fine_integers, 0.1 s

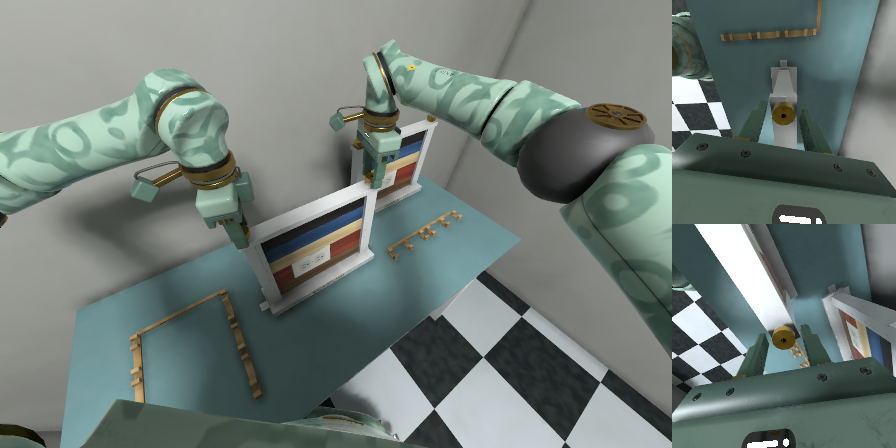R 592 -23 306, 0 0 -100, 91 42 0, 46. L 390 217 307, 0 0 -100, 91 41 0, 46. Base. Camera 141 9 624, 67 8 -74, 12 -99 0
59212,-2296,30642,-16879,-26453,32,4621,39003,21748,30740,-17070,-26362,11,4619,0,0,0

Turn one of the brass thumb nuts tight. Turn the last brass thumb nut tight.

59173,-2287,30680,-16872,-26444,18,3821,39053,21794,30698,-17053,-26354,10,3819,0,7,-1
